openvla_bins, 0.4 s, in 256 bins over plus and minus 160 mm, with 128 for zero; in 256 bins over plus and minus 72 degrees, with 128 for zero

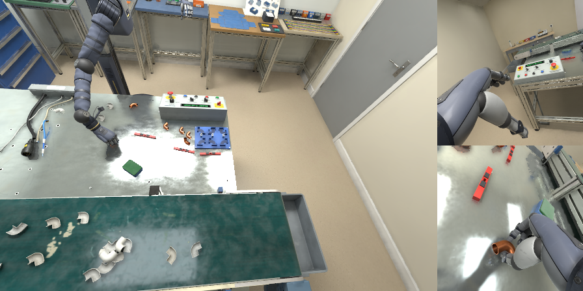R -642 -20 1121, -12 54 83, 92 37 -11, 10, tips 15 28 124, 16 62 125, 6 43 72, -10 40 64, -21 39 58. L -278 -1046 1480, -13 93 35, -53 -36 77, 96, tips 15 12 123, 21 -106 124, 4 -106 125, -13 -107 122, -28 -104 102. Base. Camera 1011, 13 -55 -83

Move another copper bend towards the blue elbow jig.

138 117 114 133 128 132 0 127 128 128 128 129 128 128 128 126 128 128 126 128 129 126 128 128 128 128 128 128 255 128 128 128 128 128 128 128 128 128 128 128 128 128 128 128 128 128 128
